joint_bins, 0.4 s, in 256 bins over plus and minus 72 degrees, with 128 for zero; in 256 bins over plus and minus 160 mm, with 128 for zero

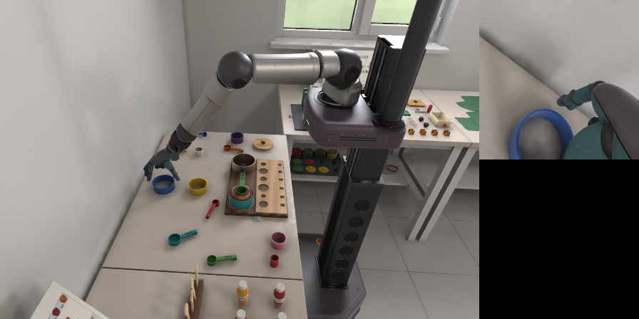R joints -21 85 -31 74 -48 -20 79, 679 20 51, 0 0 -100, 100 0 0, 96, tips 15 -12 123, 23 102 126, 6 106 125, -10 40 66, -21 39 59. Torso joints 890. Base. Camera 348 966 845, 2 -81 -59, -100 -4 2

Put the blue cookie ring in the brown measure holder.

128 133 127 125 132 128 126 255 128 132 129 128 124 130 128 124 128 128 128 128 128 128 128 128 128 128 128
